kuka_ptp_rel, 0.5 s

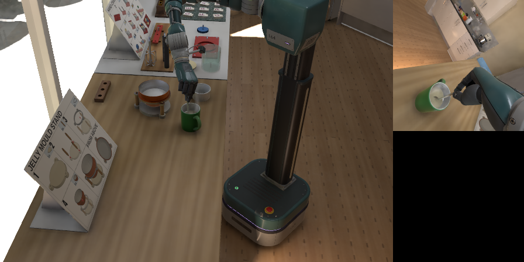R joints 88 67 -104 117 94 -29 -33, 487 -123 151, 25 9 -97, 29 94 16, 0, tips 16 42 125, 16 53 126, 6 45 62, -10 43 56, -22 42 51. Torso joints 766. Base. Camera 1513 922 1168, -56 -54 -63, -70 71 2

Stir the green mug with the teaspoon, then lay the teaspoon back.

PTP_REL {A1 3.36, A2 1.49, A3 2.30, A4 3.61, A5 -0.13, A6 -4.15, A7 4.15}
GRIP(0.4)
